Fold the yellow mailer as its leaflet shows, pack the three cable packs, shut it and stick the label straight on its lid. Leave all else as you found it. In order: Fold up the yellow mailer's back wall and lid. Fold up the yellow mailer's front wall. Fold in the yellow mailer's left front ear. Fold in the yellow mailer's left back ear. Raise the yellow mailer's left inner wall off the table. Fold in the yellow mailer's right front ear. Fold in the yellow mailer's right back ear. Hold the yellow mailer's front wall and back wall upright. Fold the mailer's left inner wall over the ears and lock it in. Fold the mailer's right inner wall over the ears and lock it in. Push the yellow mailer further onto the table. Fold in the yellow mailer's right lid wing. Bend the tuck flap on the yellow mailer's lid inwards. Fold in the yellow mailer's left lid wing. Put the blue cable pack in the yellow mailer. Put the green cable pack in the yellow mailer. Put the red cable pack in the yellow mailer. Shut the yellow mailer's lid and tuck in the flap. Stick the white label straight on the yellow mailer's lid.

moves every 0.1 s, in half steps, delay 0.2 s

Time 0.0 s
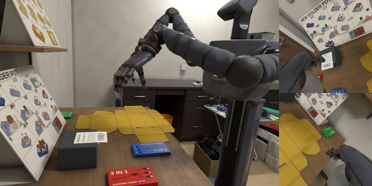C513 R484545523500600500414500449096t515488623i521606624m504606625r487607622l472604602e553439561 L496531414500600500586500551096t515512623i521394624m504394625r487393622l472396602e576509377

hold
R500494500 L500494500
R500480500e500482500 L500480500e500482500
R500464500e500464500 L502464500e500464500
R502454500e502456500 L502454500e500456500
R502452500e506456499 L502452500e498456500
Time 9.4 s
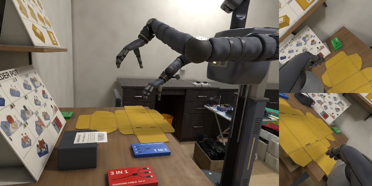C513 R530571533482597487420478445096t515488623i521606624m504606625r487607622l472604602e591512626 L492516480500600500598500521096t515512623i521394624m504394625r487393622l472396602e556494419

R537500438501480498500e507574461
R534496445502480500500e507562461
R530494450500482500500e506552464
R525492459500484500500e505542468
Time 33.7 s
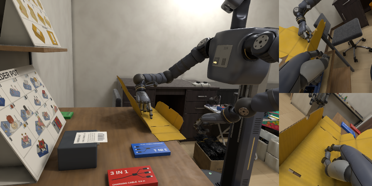C513 R516586496502600491525491404000t533578594i529610621m505540564r490537559l478538555e558541581 L581585435487598516561521423000t539416593i529383618m506459580r489461585l473458585e646500359

L494502501500502500500t500502500i500503501r500499495l501499496
Ri499477505 L478502503502510501500l500499496
L463504507502516501500t500501500l500500498e469518499
L455504508504518501500t499500500l500499499
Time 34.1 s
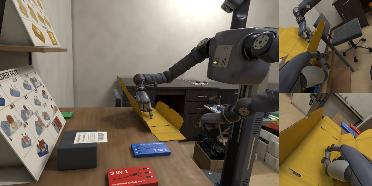C513 R516586496502600491525491404000t533578594i529610621m505540564r490537559l478538555e558541581 L581585435487598516560521423000t533421594i529390621m505460564r490463562l478463557e646500359

Ri500476505 L449504510505520503500
L436504509505524503500
L427502505505524503500
L427500494505518503500
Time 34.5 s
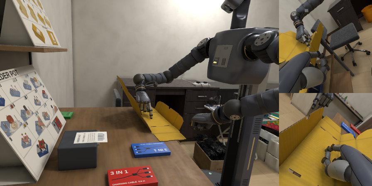C513 R516586496502600491525491404000t533578594i529610621m505540564r490537559l478538555e558541581 L573586436488597520551524417000t533422595i529390621m505460564r490463559l478463555e638506360

L428496490502514501500
Ri499476505 L430492498500510500500
L433490513500510498500
L439490530500510500500
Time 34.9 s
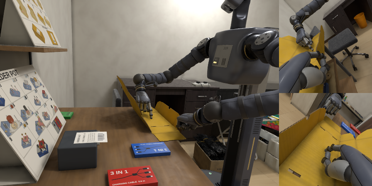C513 R516586496502600491525491404000t533578594i529610621m505540564r490537559l478538555e558541581 L558586436489596526537528411000t532422595i529390621m505460564r490463559l478462555e628515363

L452492548498510500500i499499500
L471496560498510500500i498499500
L494504565500510500500i498498500
L517516564500510500500i499497499
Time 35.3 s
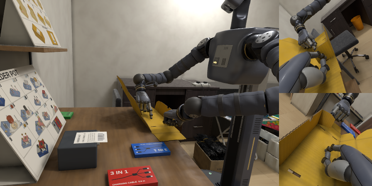C513 R516586496502600491525491404000t533578594i529610621m505540564r490537559l478538555e558541581 L545583440491596527529528408000t532422595i530392622m505460564r490463559l478462555e616521367

L514512534
L490496474500494500500i501498499
L473488428500488500500
L471492410500486500500i501500500
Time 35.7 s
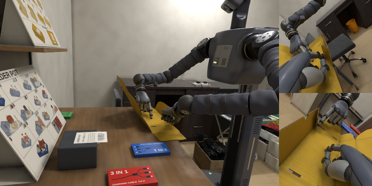C513 R516586496502600491525491404000t533578594i529610621m505540564r490537559l478538555e558541581 L545585454494596527521528406000t532422595i527390621m505460564r490463559l478462555e610525371

L469496411500486498500i501501500e519480485
Ri498476505 L457500413500488500500e504486493
L445504420500488500500e490496500
L436506429500488500500
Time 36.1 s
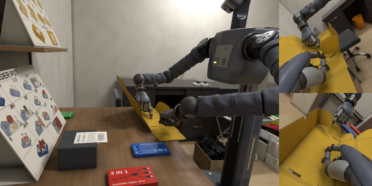C513 R516586496502600491525491404000t533578594i529610621m505540564r490537559l478538555e558541581 L539583436491596526531528409000t532422595i529389621m505460564r490463559l478462555e615521368

L430506438498488500500
L430508455498488499500
L437510484
L447510527500498500500
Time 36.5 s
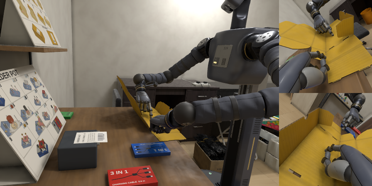C513 R516586496502600491525491404000t533578594i529610621m505540564r490537559l478538555e558541581 L528583421489596526538528412000t532422595i529390621m505460564r490463559l478462555e611522369

L470508550
L508506545498498500500
L539500534498494500500e534488478
Ri499476506 L556494528500490500500e550480468
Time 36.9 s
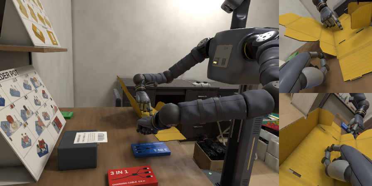C513 R516586496502600491525491404000t533578594i529610621m505540564r490537559l478538555e558541581 L515585422488596525542528414000t532422595i529390621m505460564r490463559l478462555e602525375

L556488536500488500500e547480471
L544486549500488500500e532480478
Ri499477505 L526486560500488500500
Ri499478505 L505494567500488500500
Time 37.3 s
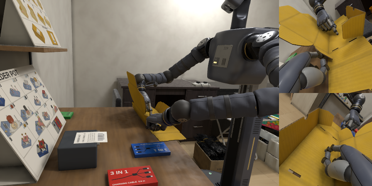C513 R516586496502600491525491404000t533578594i529609622m505540564r490537559l478538555e557541581 L526584429486596524548527416000t532422595i529390621m505460564r490463559l478462555e611522369

L487502567502488500500i501499500
Ri500479505 L466514559502486500500
L463516543500488500500i501498500
Ri500479504 L478510521i501497499
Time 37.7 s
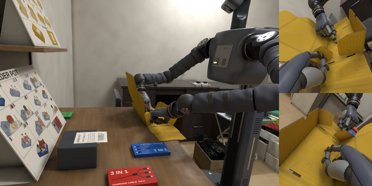C513 R516586496502600491525491404000t533578594i529609622m505540564r490537559l478538555e557541582 L528582443484596523555528422000t532422595i528392622m505460564r490463559l478462555e609520369

Ri500480504
Li500498499
Ri499478504
Li499500500
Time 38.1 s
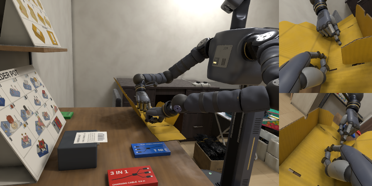C513 R516586496502600491525491404000t533578594i529610622m505540564r490537559l478538555e557541582 L523584449483596522559528425000t532422595i530390622m505460564r490463559l478462555e604523372

hold
Ri499478505 L498504499
Ri499477505 L497504497i499501500
hold
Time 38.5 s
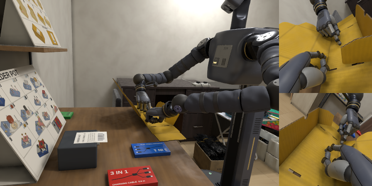C513 R516586496502600491525491404000t533578594i529610621m505540564r490537559l478538555e557541582 L524585449483596522559528425000t532422595i530389621m505460564r490463559l478462555e604523372

hold
Li499501501
L500500498
L520492473500506500500
Ri499477506 L544482443500512500500i499501500
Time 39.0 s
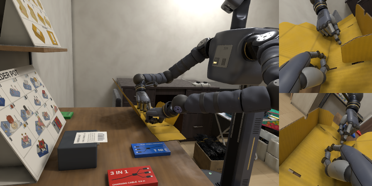C513 R516586496502600491525491404000t533578594i529610621m505540564r490537559l478538555e557541581 L523585448483596522559528425000t532422595i529389621m505460564r490463559l478462555e604523372

L562486432505504503500i499500500
L574498440509492504500
L578506445512484506500i501500500
L575508450515478505500i501500500
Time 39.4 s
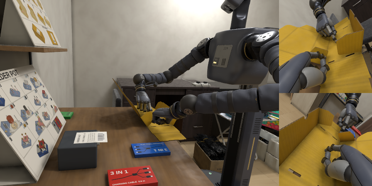C513 R516586496502600491525491404000t533578594i529610621m505540564r490537559l478538555e558541582 L532582438482595524556530423000t532422595i528391622m505460564r490463559l478462555e615519366

L565512454518478500500
L552516459519480495500e572494500
L546518459523482495500e563496504
L543518457525482492500e559500507
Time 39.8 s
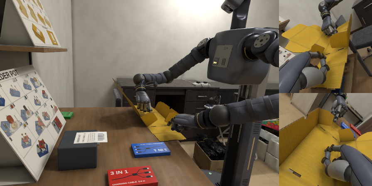C513 R516586496502600491525491404000t533578594i529610622m505540564r490537559l478538555e557541582 L549583427476592531565539435000t532422595i529390622m505460564r490463559l478462555e637514362

L544518459525480492500e558506511
L544518459525480492500e562514519
Ri499478505 L544518459527480492500e567522525
L547520456527480492500e569528533
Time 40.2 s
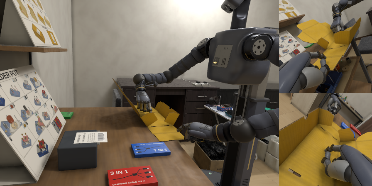C513 R516586496502600491525491404000t533578594i529610622m505540564r490537559l478538555e558541582 L558586419475587542574545451000t532422595i529390622m505460564r490463559l478462555e651514364

Ri498478504 L540516462523484493500e556524530
L522510481511492495500e528512516
L503504495
hold
